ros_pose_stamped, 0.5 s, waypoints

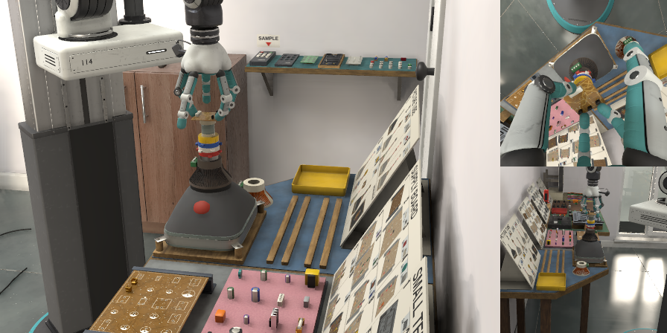R 485 87 296, 0 0 -100, 73 68 0, 49, tips 0 -32 145, 93 -30 144, 18 28 146, -18 27 146, -92 -30 144. Base. Camera 1675 -618 710, -77 52 -37, 57 82 -2
pose: {position: {x: 0.4846, y: 0.0868, z: 0.2959}, orientation: {x: -0.400, y: -0.916, z: 0.001, w: 0.001}}
gripper: {position: 0.0493}
thumb: {thumb_x: 0.0000, thumb_y: -0.0321, thumb_z: 0.1451}
index: {index_x: 0.0930, index_y: -0.0304, index_z: 0.1438}
middle: {middle_x: 0.0180, middle_y: 0.0278, middle_z: 0.1455}
ring: {ring_x: -0.0179, ring_y: 0.0275, ring_z: 0.1455}
little: {little_x: -0.0922, little_y: -0.0300, little_z: 0.1438}
base: {forward: 0.0000, left: 0.0000, turn_left: 0.000}

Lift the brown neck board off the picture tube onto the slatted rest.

pose: {position: {x: 0.4846, y: 0.0881, z: 0.3129}, orientation: {x: -0.400, y: -0.917, z: 0.001, w: 0.001}}
gripper: {position: 0.0346}
thumb: {thumb_x: 0.0000, thumb_y: -0.0151, thumb_z: 0.1381}
index: {index_x: 0.0922, index_y: -0.0303, index_z: 0.1442}
middle: {middle_x: 0.0100, middle_y: 0.0138, middle_z: 0.1396}
ring: {ring_x: -0.0099, ring_y: 0.0134, ring_z: 0.1396}
little: {little_x: -0.0886, little_y: -0.0288, little_z: 0.1451}
base: {forward: 0.0000, left: 0.0001, turn_left: 0.000}
